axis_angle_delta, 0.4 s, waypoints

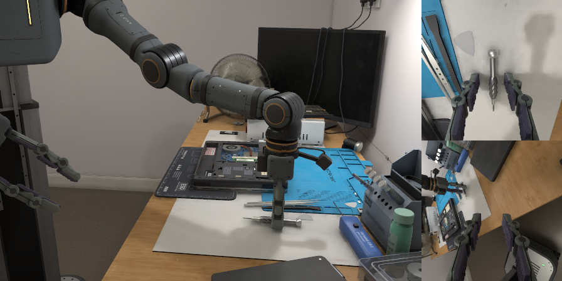R 599 -59 205, 18 70 -69, 19 -71 -68, 36. L 615 382 24, 0 0 -100, 66 -75 0, 42. Camera 1118 -200 427, -75 59 -30, 62 78 0

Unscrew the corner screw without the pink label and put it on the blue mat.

right position: 0.0 0.0 0.0
left position: -0.1 -0.1 -0.1; rotation: 0.56 -0.71 -0.43 0.1
